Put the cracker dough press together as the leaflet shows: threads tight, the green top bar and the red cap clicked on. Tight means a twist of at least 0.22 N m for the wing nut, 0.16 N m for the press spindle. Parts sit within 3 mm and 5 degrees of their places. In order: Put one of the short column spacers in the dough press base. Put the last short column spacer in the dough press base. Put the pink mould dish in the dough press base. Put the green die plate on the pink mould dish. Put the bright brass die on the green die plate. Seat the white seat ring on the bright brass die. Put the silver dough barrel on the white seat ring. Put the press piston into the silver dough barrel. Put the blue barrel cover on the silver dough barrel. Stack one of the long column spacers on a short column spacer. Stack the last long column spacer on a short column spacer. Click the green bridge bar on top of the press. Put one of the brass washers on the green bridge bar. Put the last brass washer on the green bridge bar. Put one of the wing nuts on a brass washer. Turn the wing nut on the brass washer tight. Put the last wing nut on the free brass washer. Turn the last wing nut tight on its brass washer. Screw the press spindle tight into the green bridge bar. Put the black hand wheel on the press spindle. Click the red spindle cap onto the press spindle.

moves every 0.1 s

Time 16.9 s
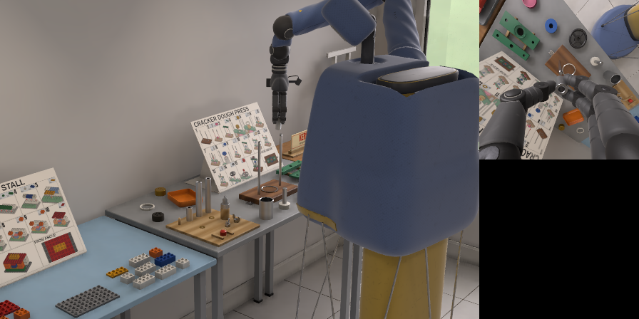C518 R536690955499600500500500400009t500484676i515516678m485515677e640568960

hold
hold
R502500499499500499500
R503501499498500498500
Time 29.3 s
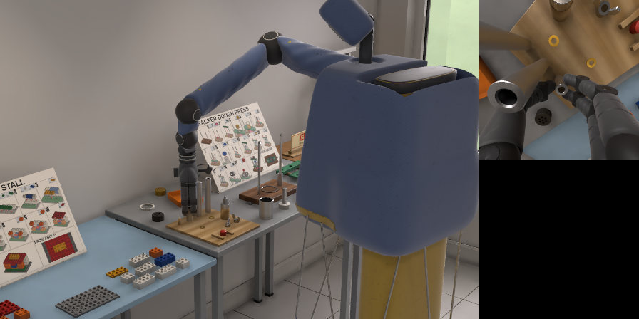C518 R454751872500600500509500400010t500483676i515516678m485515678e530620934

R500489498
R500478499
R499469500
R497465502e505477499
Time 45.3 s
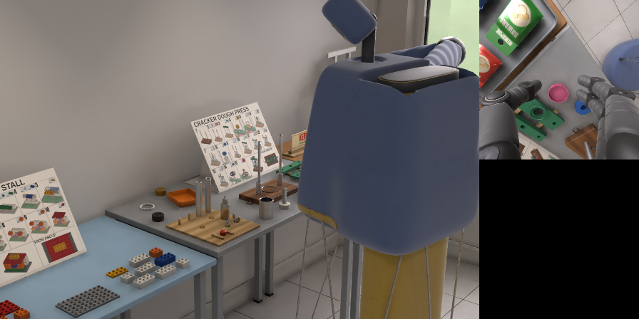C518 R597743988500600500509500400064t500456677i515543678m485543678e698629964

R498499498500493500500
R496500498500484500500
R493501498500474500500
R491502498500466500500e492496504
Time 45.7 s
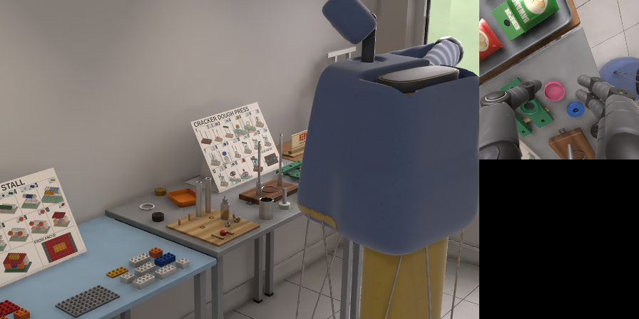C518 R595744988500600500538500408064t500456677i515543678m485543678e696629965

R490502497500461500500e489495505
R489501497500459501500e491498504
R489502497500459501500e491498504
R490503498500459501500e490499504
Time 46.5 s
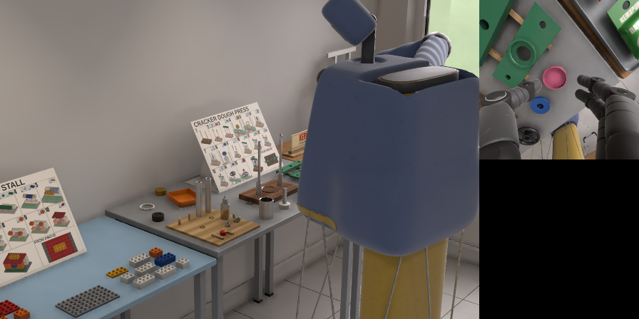C518 R585749987500600500600500509064t500456677i515543678m485543678e686625969

R493512498500471501500
R496516498500480501500t500504500i500496500m500495500e493504503
R498518498500490501500t500505500i500495500
R499516499t500505500i500495500m500494500e497512502
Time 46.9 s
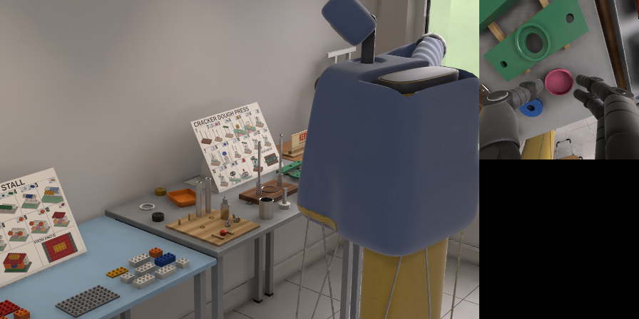C518 R584757986500600500594500534057t500459677i515539678m485539678e682626971

R500510499t500505500i500495500m500494500e501514501
Rt500505500i500495500m500494500e505512499
Rt500505500i500495500m500494500
Rt500502499i500499499m500498499
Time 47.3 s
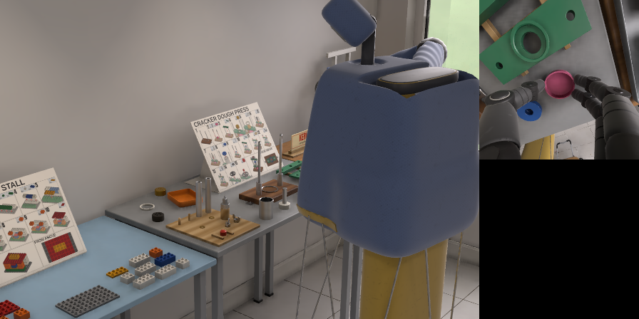C518 R584758987499600500594501534051t500462677i515536679m485535679e683631971

Rt500506499i500496499m500496499
Rt500510498i500494499m500493498
Rt500511497i500492498m500492498
Rt500511497m500491498
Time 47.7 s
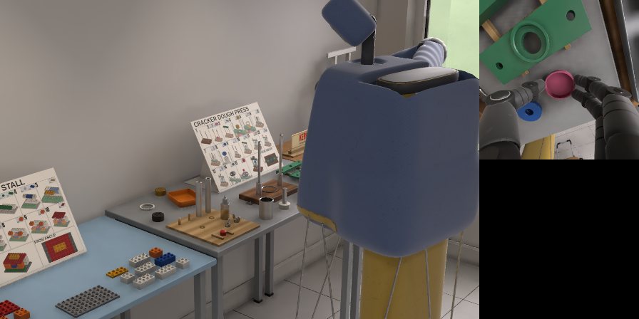C518 R584759987499600500594501534049t500463676i515535678m485535678e683631971

R500496498i500491498
R499488497m500491498
R497478494
R490473481500502500500
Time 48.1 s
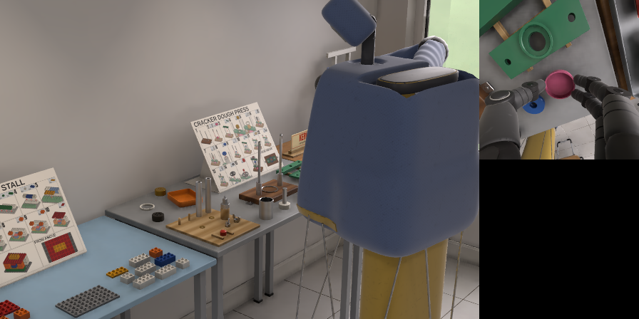C518 R583754985499600500594501534049t500463676i515535678m485535678e684629970

R482471467500504500500
R477473457500504499500e481488506
R473476452500504499500e475487508
R471478450500505500500e472489508
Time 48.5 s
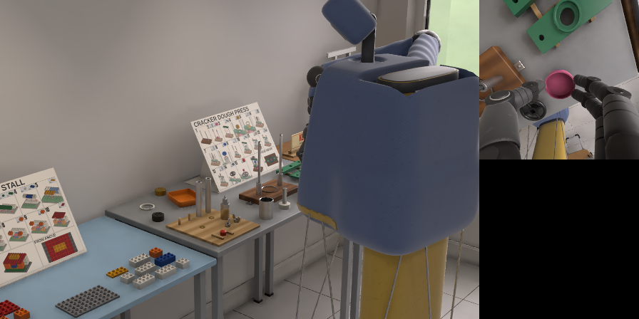C518 R572742965499600501596500527049t500463676i515535678m485535678e676624972

R470479450499505500500e468490508
R467479453499505500500e460486508
R464480456499506500500e455483507
R459482463499507499500e446473505
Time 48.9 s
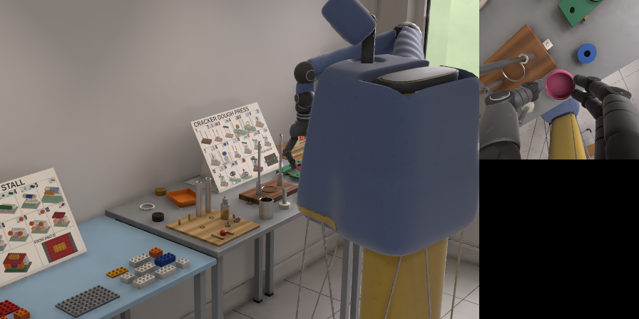C518 R560734948499600501598501519049t500463676i515535678m485535678e659617976

R454486472499508499500e442473503
R451494482499510500500e446487502
R453504490500511500500e452501503
R459514497500511501500e459510502
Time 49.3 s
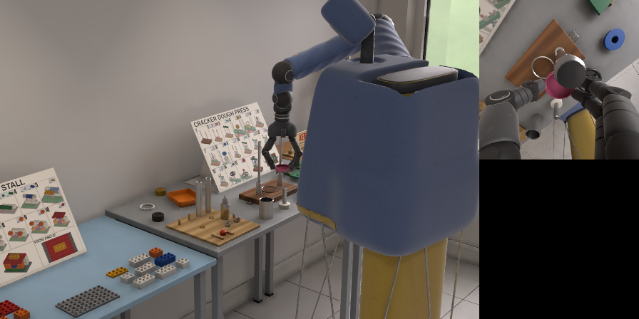C518 R539732939500600501600500505049t500463676i515535678m485535678e632609977

R467522502500510501500e468515502
R478522503500508501500
R487517503500506501500
R494509501
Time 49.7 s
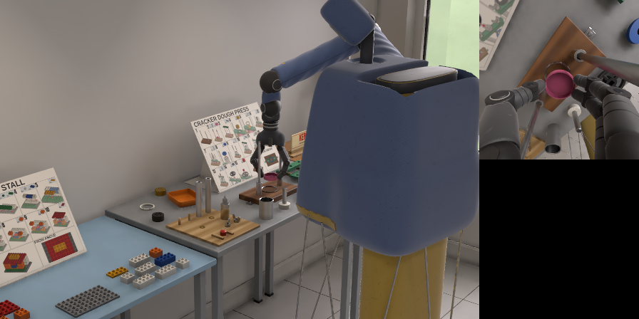C518 R528742941500600500600500491049t500463676i515535678m485535678e621615978

R498501500501501501500
hold
hold
R500509499499500500500
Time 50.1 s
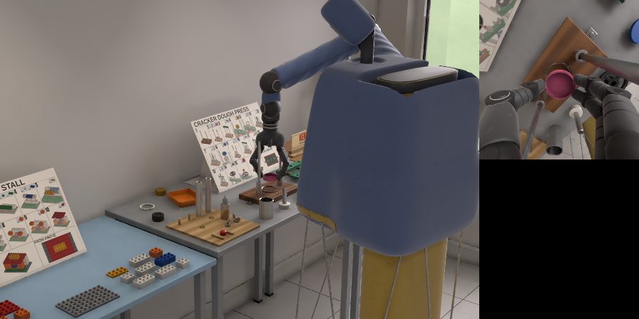C518 R527742941499600500600501491049t500463676i515535678m485535678e620615978

R499518500
R499521500499500500500
R499519500
R500514499
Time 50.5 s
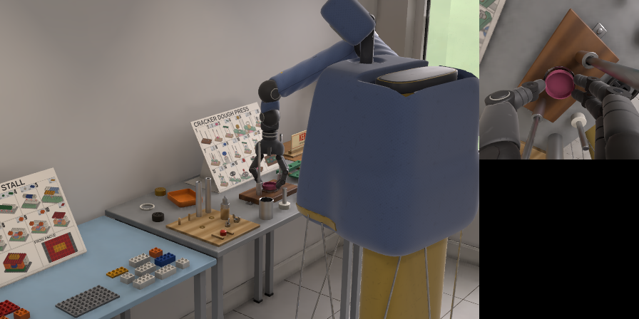C518 R527752941500600499600500491049t500463676i515535678m485535678e619622979

R500508499
hold
R500500498
hold
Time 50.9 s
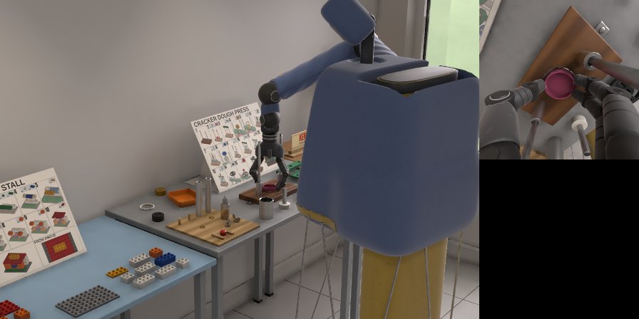C518 R527753941500600499600500491049t500463676i515535678m485535678e619623979

hold
Rt500508498i500494499m500493498
R500499498t500503500i500498500m500498500
Rt500499500i500501500m500501500
R500499498t500498500i500502500m500502500
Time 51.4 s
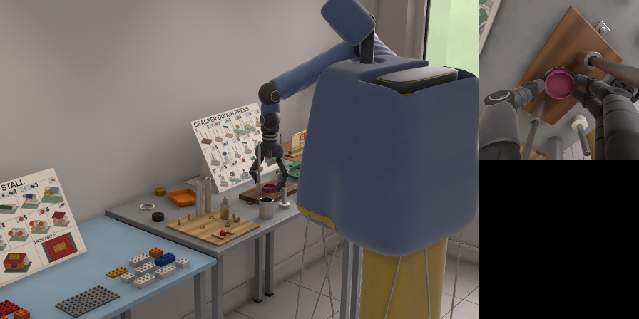C518 R527753941499600499600500491051t500462677i515536678m485536678e619623979

Rt500497500i500503500m500503500
R500497498t500496500i500504500m500504500e501497500
R500488499t500494500i500506500m500506500
R500477499t500496500i500504500m500504500
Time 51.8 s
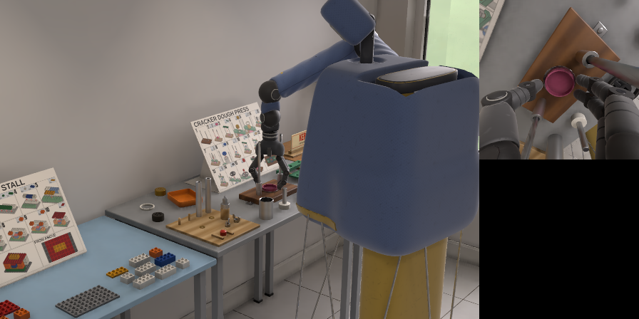C518 R527751941499600499600501491059t500458677i515540678m485540678e619621978

R502465498500501500500t500499500i500502500
R506457499500503499500
R512455503500507499500e522476497
R518458509500510499500e528478496
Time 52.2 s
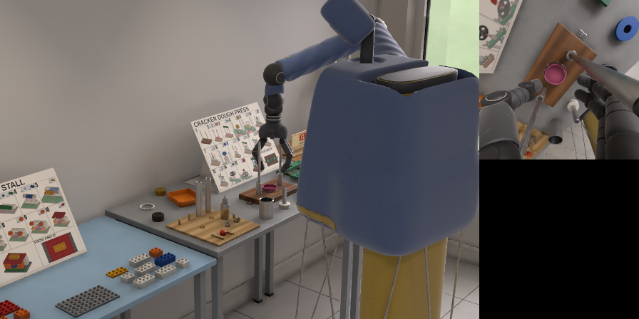C518 R530735941499600499599501485062t500457677i515542678m485542678e626612977

R521468524500510499500e533486497
R522480538500509498500e531485496
R523493547499507498500e528485495
R525503550500506499500e530497497
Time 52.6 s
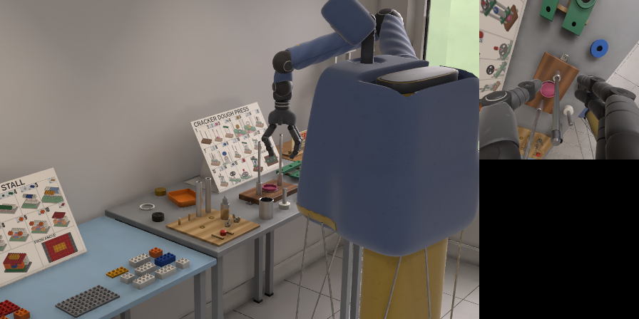C518 R541726960501600498596499471062t500457677i515542678m485542678e640604975

R529510550501507499500e532510500
R532514548501507499500e532516501
R533517546501507499500e529515500
R533519545501506499500e526518500
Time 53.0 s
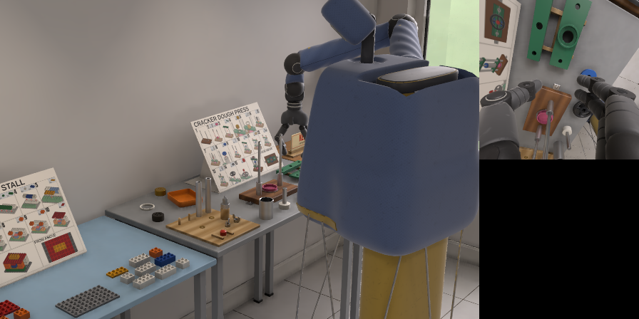C518 R553732979501600498593498463062t500457677i515542678m485542678e654609975

R531518543501506499500e525521500
R528515540501506499500
R521511530502504499500
R513507519502502500500
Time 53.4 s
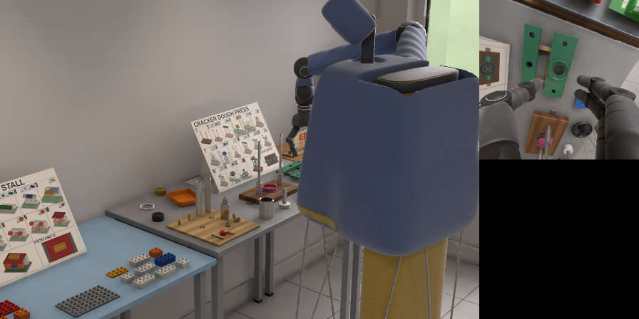C518 R566740998502600498589497455062t500457677i515542678m485542678e663616975

R506502508501501500500
hold
hold
hold
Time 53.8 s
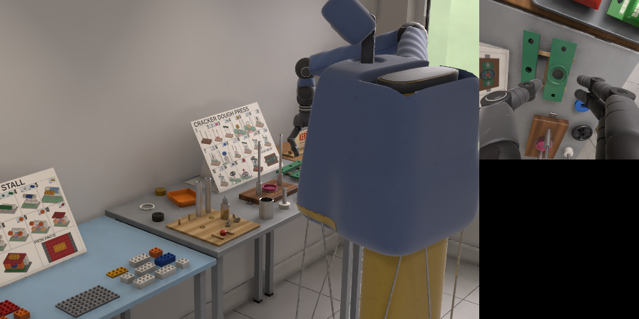C518 R567740999502600498589497454062t500457677i515542678m485542678e664617975

R500507499
R500516499
R500523499
R500524499501500500500
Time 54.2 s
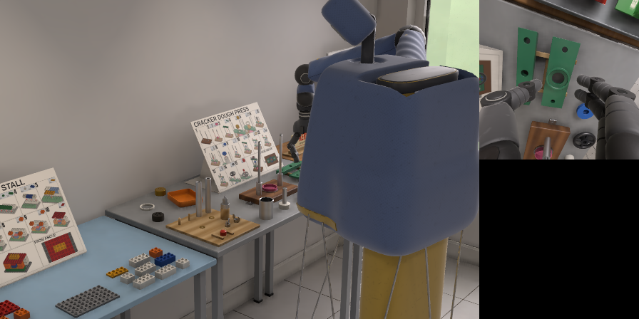C518 R567748999503600498589497454062t500457677i515542678m485542678e662620976

R500521499e493510503
R500517499e495506502
R500514498e495509502
R501512498e496510502
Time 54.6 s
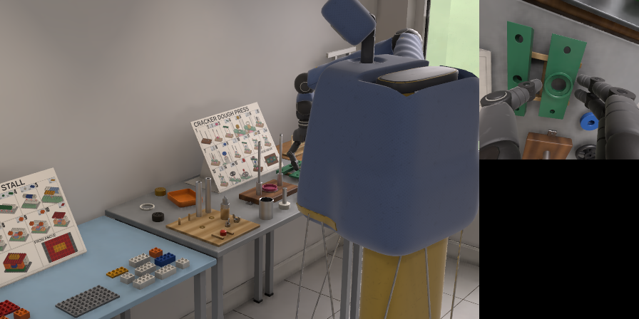C518 R567756999503600499589497454062t500457677i515542678m485542678e660623977

R500506499
hold
hold
Rt500504500i500496500m500496500
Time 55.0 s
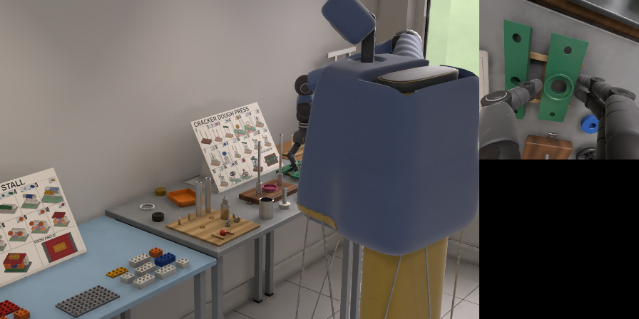C518 R567758999502600499589497454062t500457677i515542678m485542678e660624977

Rt500505500i500495500m500495500
Rt500505500m500495500
Rt500499500i500501500m500495500
Rt500499500m500495500
Rm500499500
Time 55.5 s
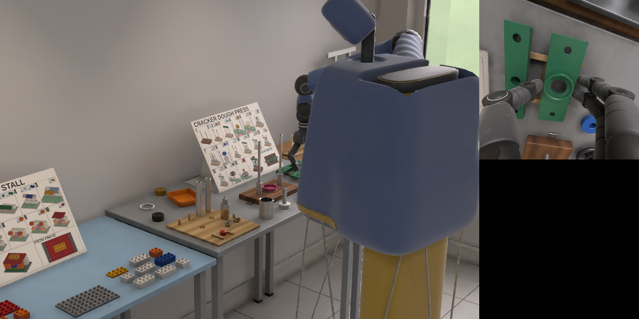C518 R567758999502600499589497454056t500460677i515541678m485536678e660624977

Rt500507499i500495499m500497499
Rt500512498i500491499m500493499
Rt500516496i500488498m500490497
Rm500489497
Ri500488498
Rt500514497m500489498
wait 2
R500488498
R499476495
